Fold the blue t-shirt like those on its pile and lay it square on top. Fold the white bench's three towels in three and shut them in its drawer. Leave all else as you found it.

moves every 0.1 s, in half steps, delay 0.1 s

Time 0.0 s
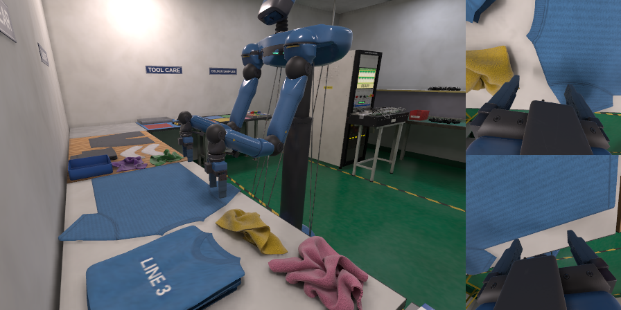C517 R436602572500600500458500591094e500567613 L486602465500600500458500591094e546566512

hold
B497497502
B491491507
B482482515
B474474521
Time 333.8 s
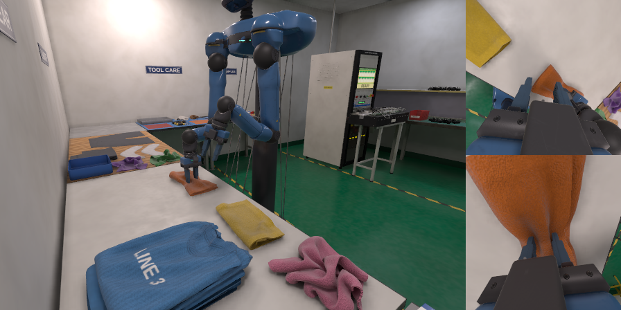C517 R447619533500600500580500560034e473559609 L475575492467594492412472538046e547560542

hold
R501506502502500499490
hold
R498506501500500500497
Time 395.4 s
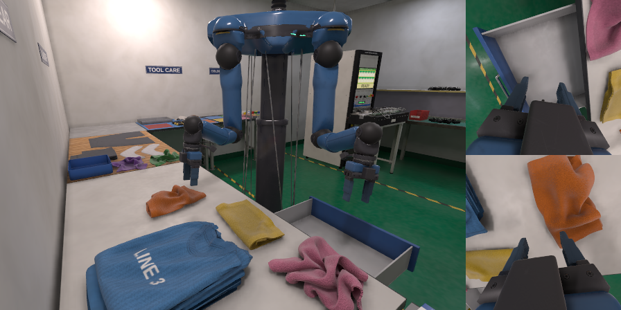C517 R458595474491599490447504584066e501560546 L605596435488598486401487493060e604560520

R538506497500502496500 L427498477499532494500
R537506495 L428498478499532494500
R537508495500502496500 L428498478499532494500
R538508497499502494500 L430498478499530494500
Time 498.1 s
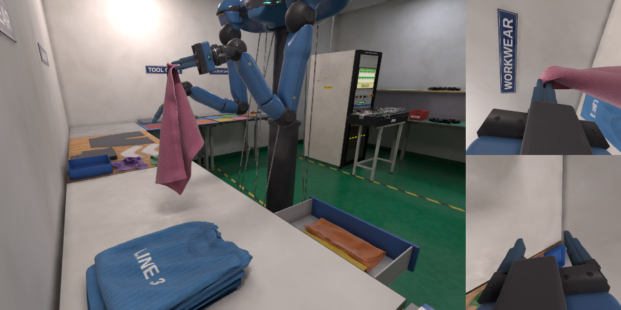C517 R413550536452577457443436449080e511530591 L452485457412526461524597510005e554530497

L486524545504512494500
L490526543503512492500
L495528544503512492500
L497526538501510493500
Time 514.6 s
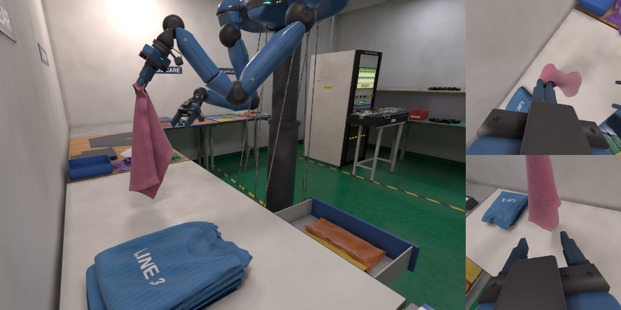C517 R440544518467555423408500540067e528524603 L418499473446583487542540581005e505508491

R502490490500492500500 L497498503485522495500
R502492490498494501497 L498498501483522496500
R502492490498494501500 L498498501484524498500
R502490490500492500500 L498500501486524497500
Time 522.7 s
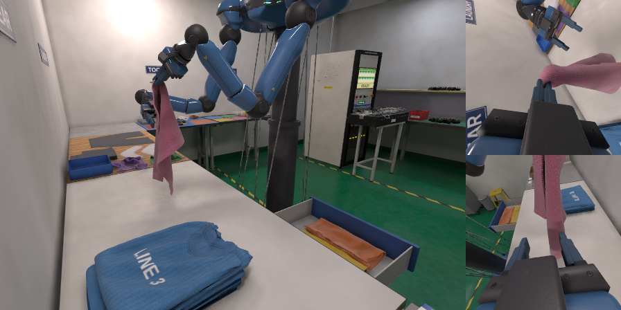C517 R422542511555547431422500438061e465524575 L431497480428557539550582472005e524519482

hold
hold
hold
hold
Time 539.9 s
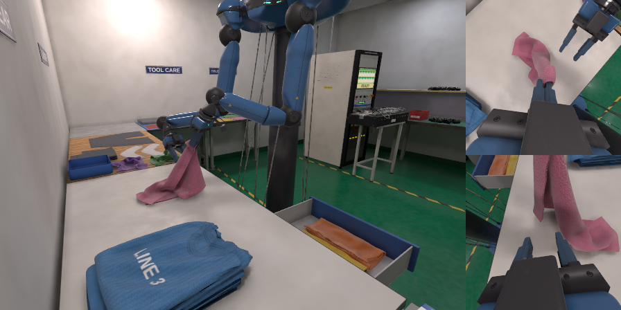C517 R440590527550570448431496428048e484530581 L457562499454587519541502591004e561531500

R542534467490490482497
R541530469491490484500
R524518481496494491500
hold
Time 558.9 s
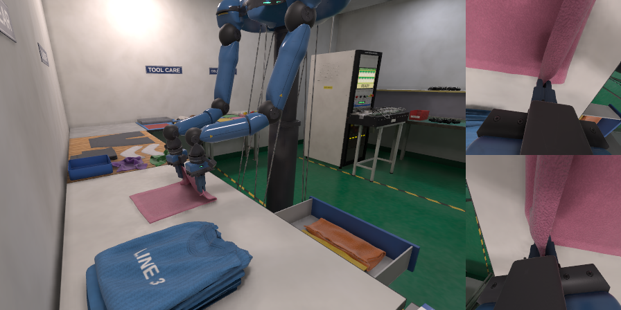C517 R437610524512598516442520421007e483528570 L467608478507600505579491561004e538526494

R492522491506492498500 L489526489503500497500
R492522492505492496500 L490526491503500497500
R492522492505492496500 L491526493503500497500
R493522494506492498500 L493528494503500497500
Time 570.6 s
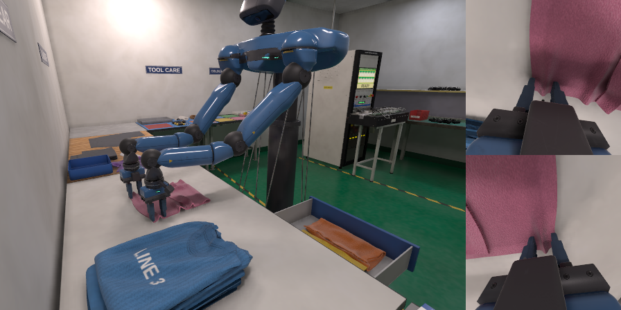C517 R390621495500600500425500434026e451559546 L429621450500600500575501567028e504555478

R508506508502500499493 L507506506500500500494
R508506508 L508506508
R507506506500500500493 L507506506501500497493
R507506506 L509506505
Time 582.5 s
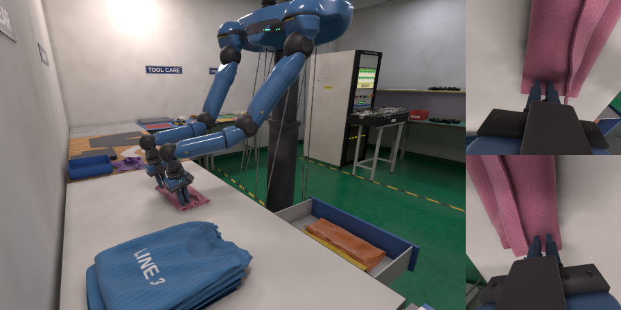C517 R417618514517598514425522438013e465545557 L451618472517598513576478561014e515539486

hold
hold
hold
hold
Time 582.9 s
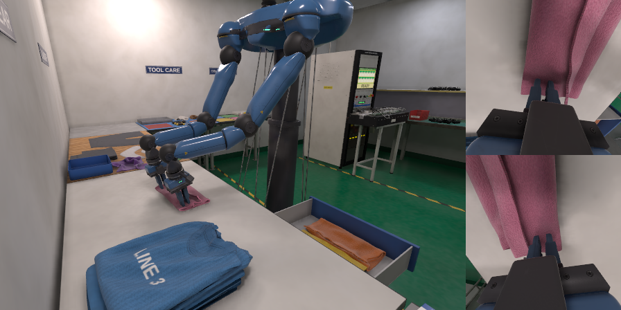C517 R417619514517598513425522438013e466545558 L451619472517598513576478561014e514539486

hold
R500500500500500500512 L500502500500500500511
hold
hold
hold
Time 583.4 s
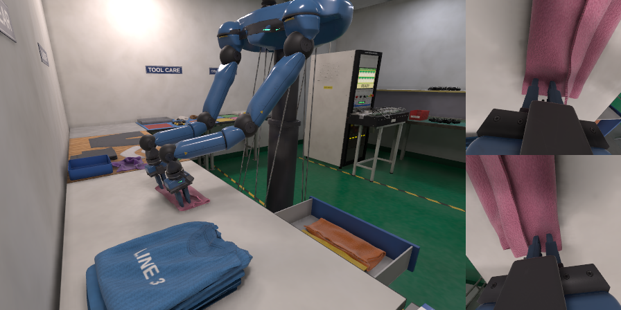C517 R417619514517598513425522438021e466545558 L451619472517598514576478561024e514539486

R500502500500500500511 L502500499500500500512
R503502503497500503500 L505500502
R508502508494500507513 L509500507501500497512
R510502509494500507500 L510498509
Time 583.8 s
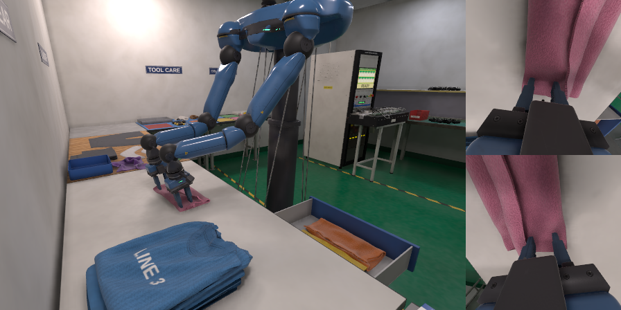C517 R417618515515598512424519437042e467546559 L451618472517598514576478561043e515539486

R510502509498500505512 L510496509502500499512
R511502511 L510498509499500503500
R510500509503500497512 L509500507495500504512
R510500509 L510500509495500504500
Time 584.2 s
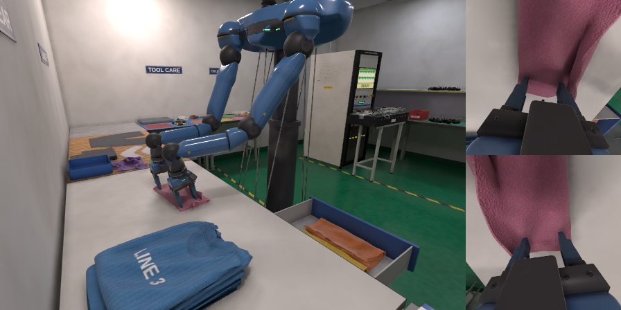C517 R419618517513599510424516437066e471549562 L454618474517598513576479561067e518542487

R510500509503500497512 L508500509496500506511
R511500511 L510502509494500507500
R510500509498500501512 L510502509494500507512
R511502511497500503500 L510500509494500507500
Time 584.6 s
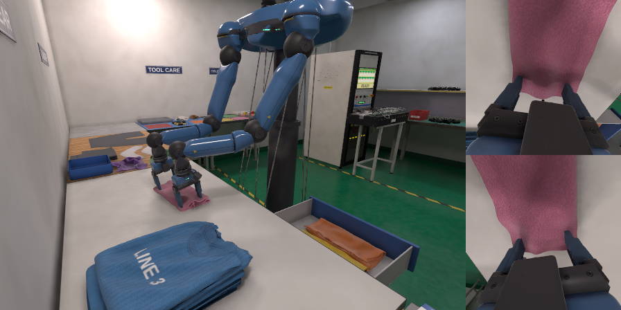C517 R421617518514598511424518437089e472549563 L456618476512599509577485562089e524546490

R511502511497500503500 L510500509496500506500
R513504510497500503500 L510502509498500505500
R510504509496500506500 L510502509497500503500
R507502506
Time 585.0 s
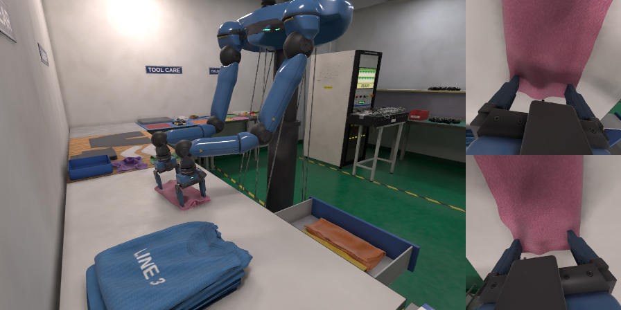C517 R424618520510599508424513437094e477552567 L458618478507600506578491562094e531549493

hold
hold
L500500500500500500500
hold
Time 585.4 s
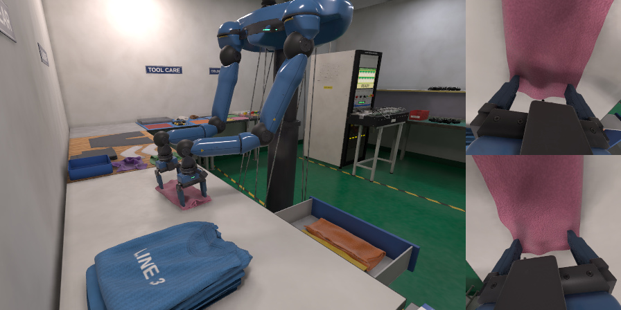C517 R424618521509599507423512437094e479552569 L459618478507600505578491562094e532549493

R501498502500500500496 L500498500500500500496
R501484502 L500484500
R500472500500500500492 L500470500500500500492
R500470500500500500494 L500470500
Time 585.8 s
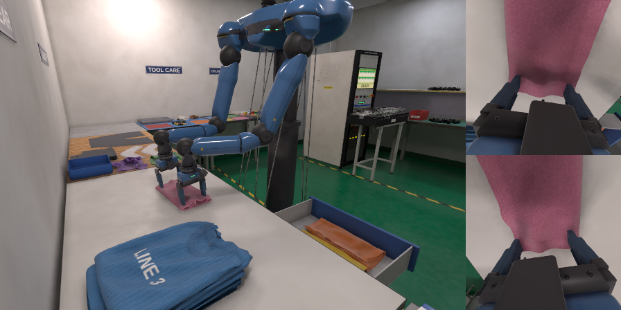C517 R424616521509599507423512437088e479552569 L459616478507600505578491562086e532549493

R503476501500500500494 L503476501498500501494
R506488504495500504500 L507486506496500506500
R514494512491498510484 L514494513491500510491
R526496520488498514500 L525496522490500513500
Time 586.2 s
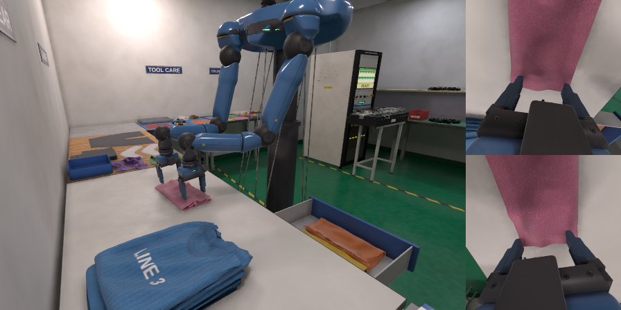C517 R425612521506600505423508436088e481553570 L460612479504600503578495562073e535550494

R534496525487498514477 L530496531490500513492
R536498528488498514500 L536496533490500513500
R532500525488498514492 L532498530490500513491
R526500520488498514500 L525500524489500511500
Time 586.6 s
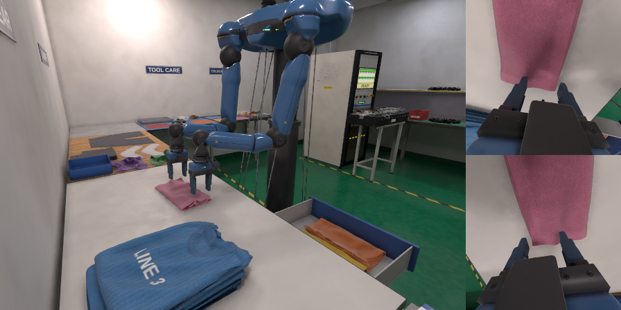C517 R432611527495600496424494435057e493556581 L467611485494600495578508562056e548554499

R518500512489498511500 L517502515489500511500
R509504505494498507500 L508506508
R503510501 L502510504
R500518500 L500516500500500500500
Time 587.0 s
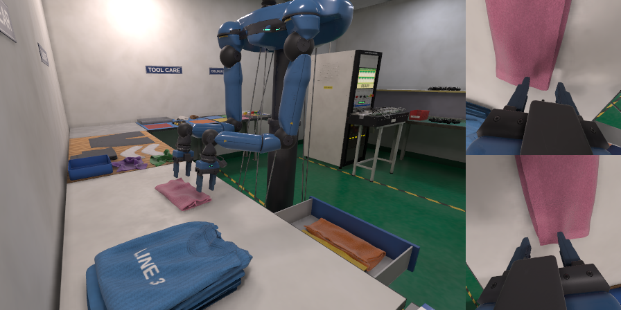C517 R436611529488599489426484435056e501556589 L470611488487599489577517562054e557555500

R500522500 L499520498
R500514500 L500514500
hold
hold
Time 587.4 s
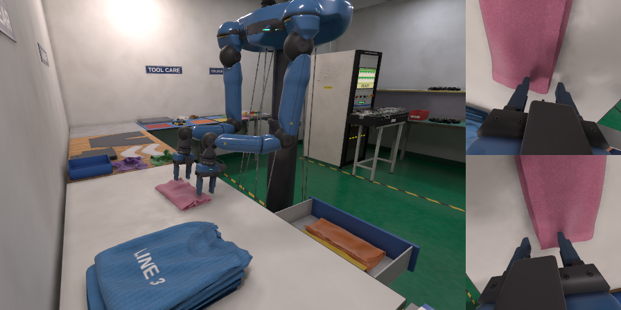C517 R436615529488599490426485434056e502556589 L470615488487599489577516562054e557555500

hold
R497508499 L499508498
R495518498500498500500 L497518497
R497520497 L497520499
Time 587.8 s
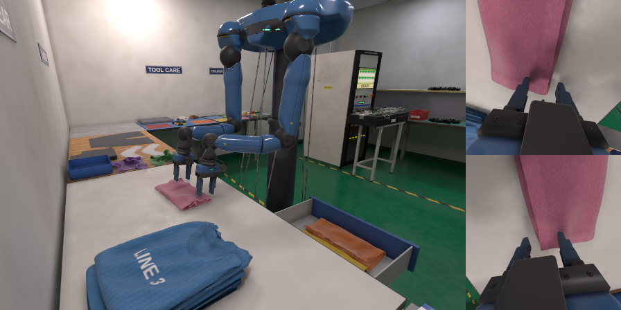C517 R435616529488599490426484434056e501556589 L470616488487599489577517562054e557555500

R498518496500498500500 L500518500
R499516498 L500516500
R500514500 L500514500
hold
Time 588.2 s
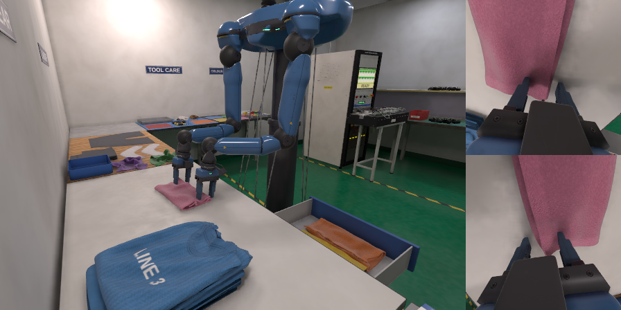C517 R435620528488599489427484433056e501556588 L469620488487599489577517562054e556555500

hold
R501502502500500500493 L500502500500500500493
hold
hold
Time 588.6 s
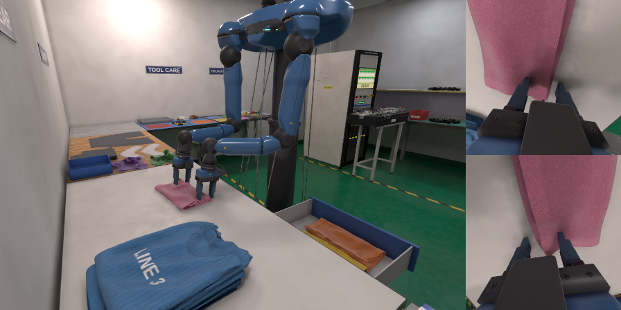C517 R435620528488599489427483433056e501556588 L469620488487599489577517562054e556555500

R500502500501500497500
hold
hold
R501502502500500500493 L502502499502500499494
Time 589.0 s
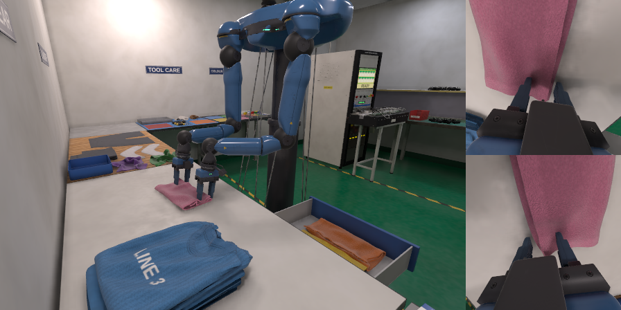C517 R435620528488599489427484433049e501556588 L469620488487598489577517562047e556555500

R499502498 L499502498500500500500
R497504497499500503490 L497502497496500502490
R494504496497500503490 L496502495497500503490
R497504497497500503493 L496504495498500505493
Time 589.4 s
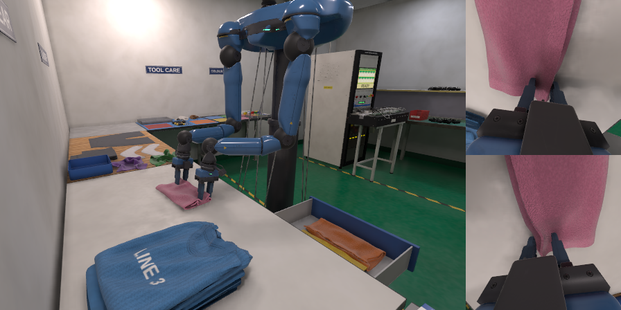C517 R434620528486598487428481434032e501556588 L469620488485598488577519561032e556555500

R496502495495500504500 L493502494496500506500
R496504495495500504493 L493502494495500504493
R493504494497500503500 L493504494497500503500
R494504496499500503490 L495504493498500501493
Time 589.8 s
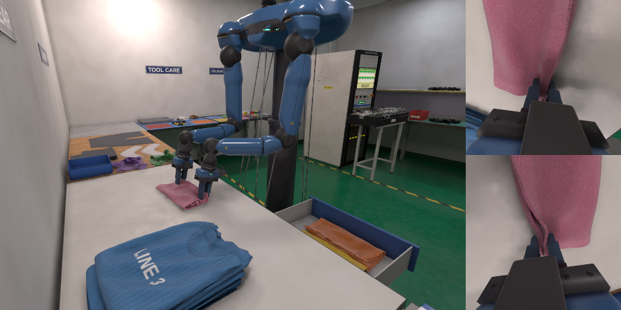C517 R433620527483597484428477434021e502556589 L467620487481597485576524561019e558555501

R491502495500500500490 L495502493
R491504495502500499493 L495502493500500500493
R491504495502500499493 L492502492500500500493
R495506498 L493502494
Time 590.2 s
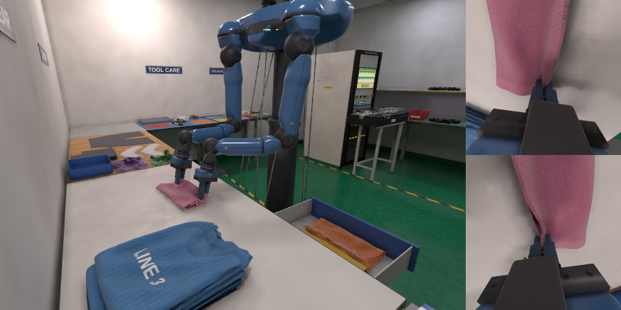C517 R432619525482597483429476434008e501556588 L466620486480597485576525561009e557555500

L496502495
hold
hold
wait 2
R496500502500502500500 L499494498499498498500
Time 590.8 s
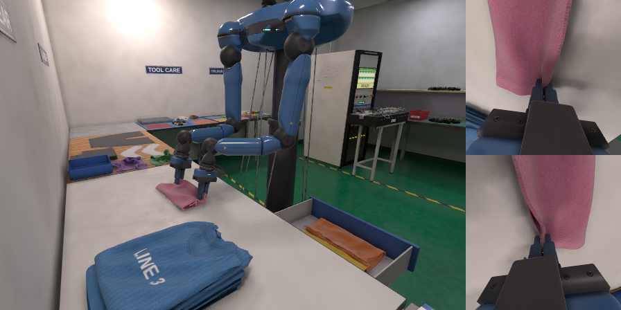C517 R431619525483597483429476434008e500556588 L466620485480597485576525561009e556555500

R496490502500504500500 L499486498499496498500
R496482500 L497480497500494500500
R495476498503504501500 L497474497
R494470496 L498470496499498498500
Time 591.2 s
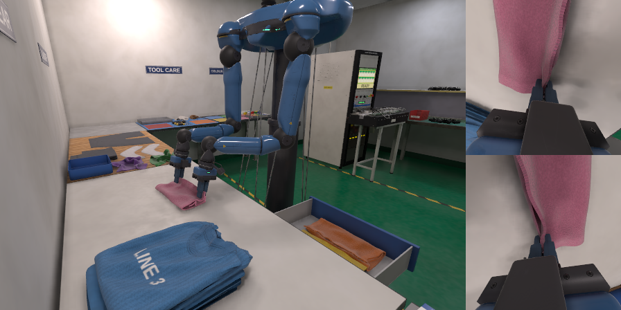C517 R431617525483597483427476435008e500556588 L465617485481597484574524563008e556555500

R493464494502502499500 L495464493501498497500
R492458492501500497500 L492460491
R490456491501500497500 L489456489501500497500
R487458490503500497500 L487456490501500497500
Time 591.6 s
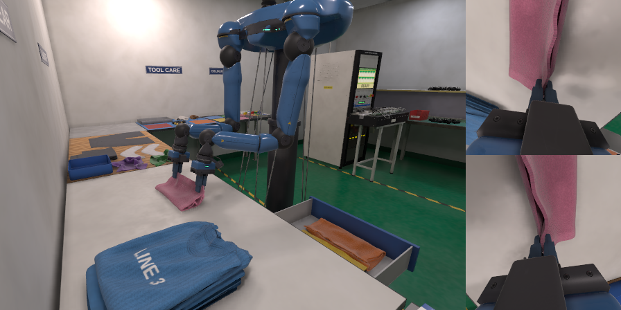C517 R429609524483597485426477436008e498556586 L464609483483597485573523564008e554555500

R487458490 L489460489501500497500
R489462489503500497500 L489464489503500497500
R490466491503500497500 L489466489505500496500
R490468491505500496500 L489468489505500496500
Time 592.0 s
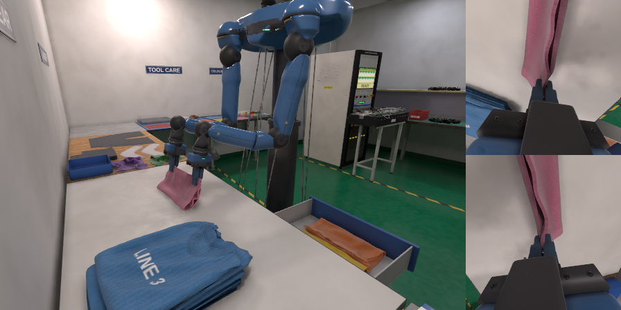C517 R427600521485598487426480436008e494556582 L461600481485598486574520564008e549554499

R490470491505500496500 L489468489503498497500
R487472490504500494500 L490472491502500495500
R490476491 L490476491504500494500
R493486494503502497500 L493484494
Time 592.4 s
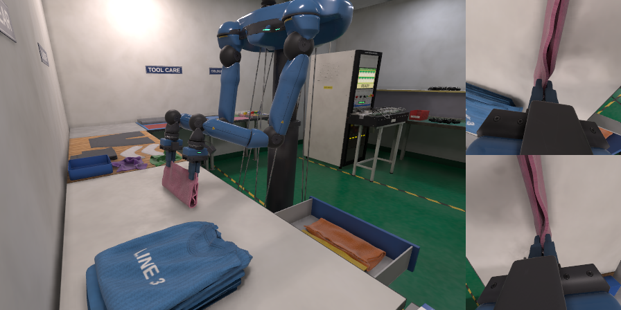C517 R424593519489599490425485435008e488555577 L459593479488599489575516564008e543553498

hold
R500498500500500500500
R503498501
hold
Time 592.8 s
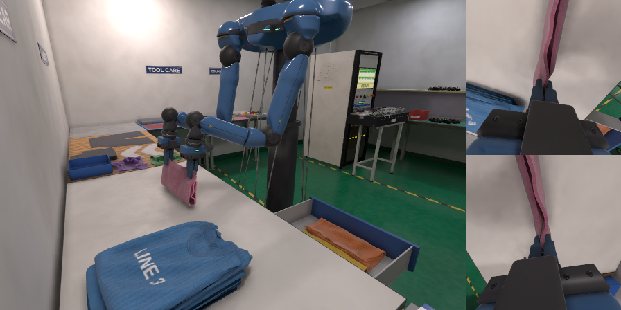C517 R423591518490599491425487435008e486555575 L458591478490599490575514565008e541552497

hold
hold
hold
hold
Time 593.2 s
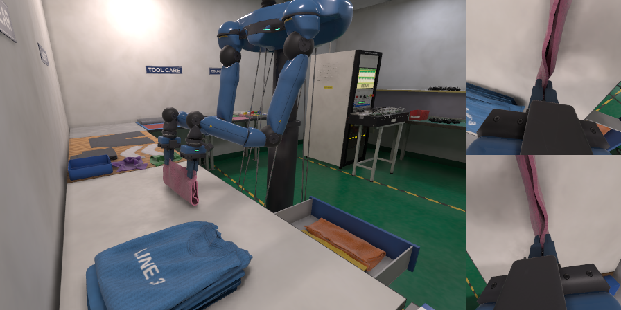C517 R423591518490599491425486435008e487555575 L458591478490599490575514565008e541552497

hold
hold
R500494500 L500494500
R500482500e500482500 L500482500e500482500
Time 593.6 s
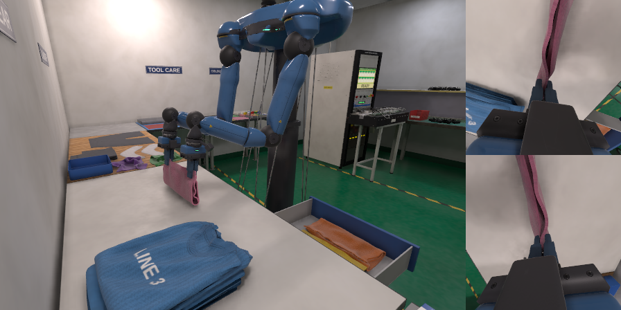C517 R423591519490599491425486435008e487555575 L458591478490599490575514565008e541552497

R500466500e500464500 L500466500e502464499
R501454502e499456498 L500454500e500456500
R501448502e497458499 L503450501e499458498
R500452500e497460499 L502452499e500460500
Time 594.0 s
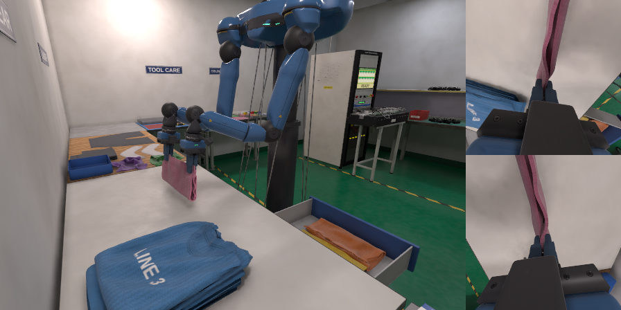C517 R423584519490599491425486435008e486548575 L458584478490599490575514565008e540546497

R500460500e500460500 L500460500e500460500
R500460500e500460500 L500460500e500460500
R500462500e500460500 L500460500e500460500
R500460500e500460500 L500460500e500460500
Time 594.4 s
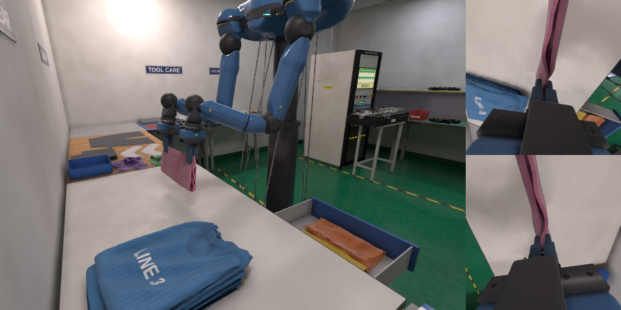C517 R423574518490599491425486435008e486539575 L458574478490599490575514565008e540537497

R501466502e501460502 L500466500e502460499
R501478502e503468503 L500480500e504468500
hold
R500500500
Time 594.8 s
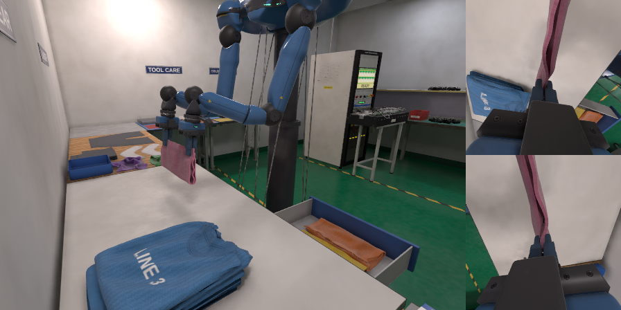C517 R423567519490599491425486435008e486531575 L458567478489599490575514565008e541529497

hold
hold
hold
hold
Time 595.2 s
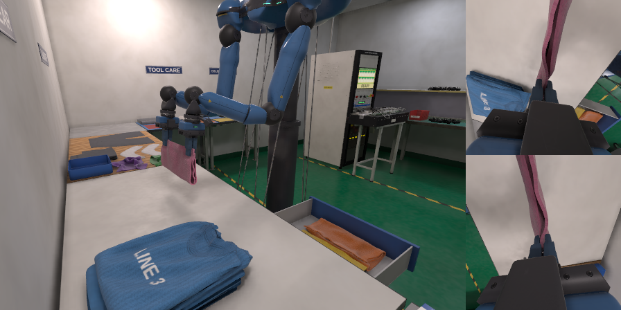C517 R423568519490599491425486435008e487531575 L458568478490599490575514565008e541528497

hold
hold
L502498499
hold
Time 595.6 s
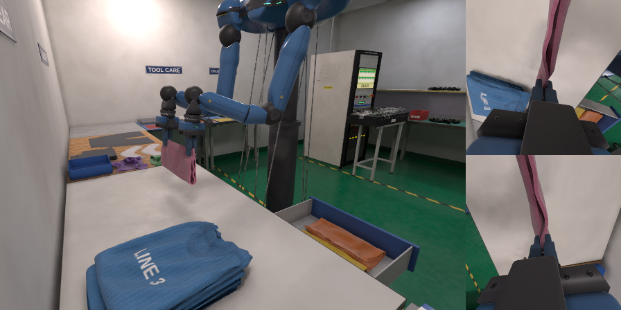C517 R423567519490599491425486435008e487531575 L458568478490599490575514565008e541528497

hold
hold
hold
hold
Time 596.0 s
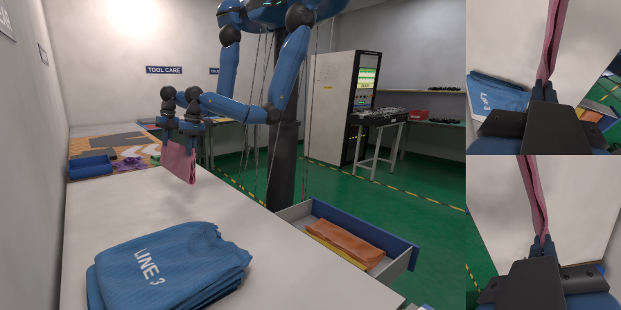C517 R423567519490599491425486435008e487531575 L458567478490599490575514565008e541528497

hold
hold
B499501504
B498502512
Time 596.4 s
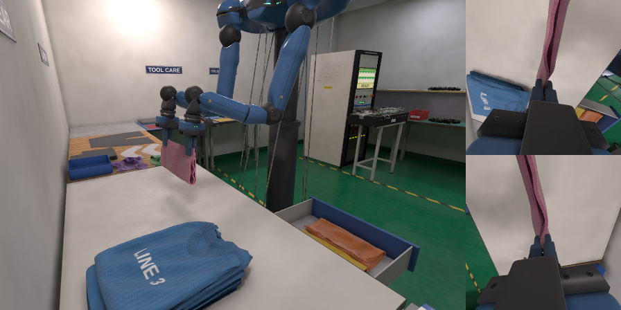C517 R423567519490599491425486435008e487531575 L458567478490599490575514565008e541528497

B495503523
B493505533
B491507543
B489508552
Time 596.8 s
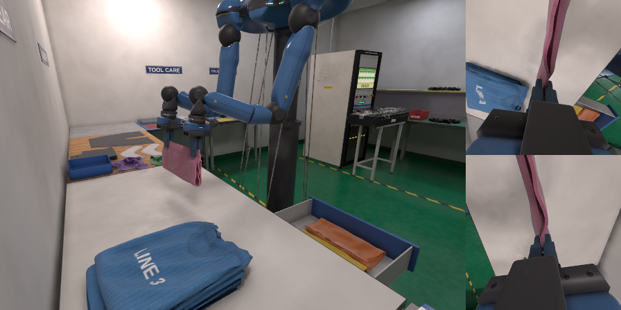C517 R428568511491599490429486431008e488531572 L465568473490599490570514570008e547528497

B487509559
B486510565
L501498502 B485511570
B484511574
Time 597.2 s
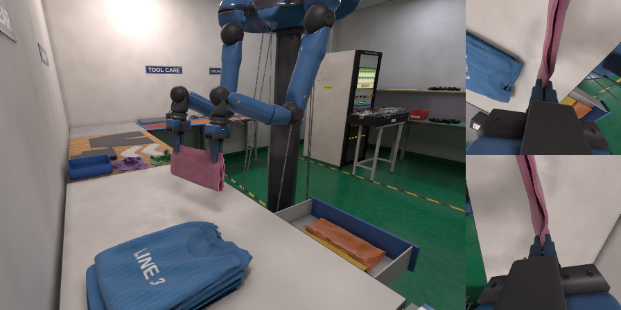C517 R445568491493599489443486419008e493531561 L489567460492599488557514581008e564528498

B484511576
B484511577
B484511576
B484510573
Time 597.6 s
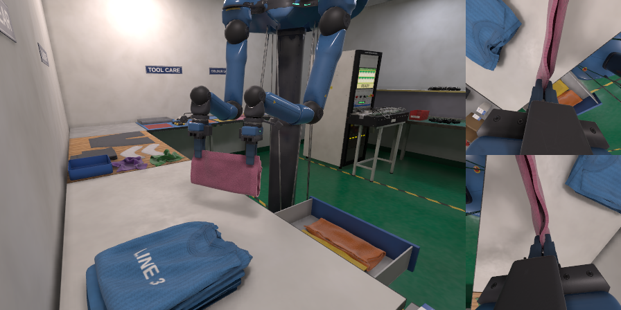C517 R472567469496599487463486408008e502531549 L521567450495599487536514592008e586528505

B485510569
B487509563
B489508556
B490507548
